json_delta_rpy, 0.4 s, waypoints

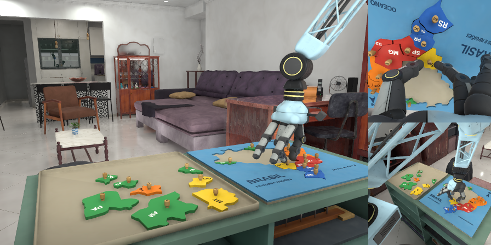R 535 -289 48, 0 7 -100, 8 99 7, 24, tips 0 -26 176, 30 120 161, 0 21 178, -30 120 161. Base. Camera 102 550 326, 73 -66 -19, -67 -74 -1

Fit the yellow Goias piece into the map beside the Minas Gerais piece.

{"arm": {"position": {"x": 11.4, "y": 32.1, "z": 26.2}, "grip": 0.14, "thumb": {"thumb_x": 0.0, "thumb_y": 2.1, "thumb_z": 0.0}, "index": {"index_x": 0.0, "index_y": 3.7, "index_z": -3.3}, "ring": {"ring_x": 0.0, "ring_y": 4.5, "ring_z": -4.1}}, "base": {"forward": 0.1, "left": 0.0, "turn_left": 0.0}}
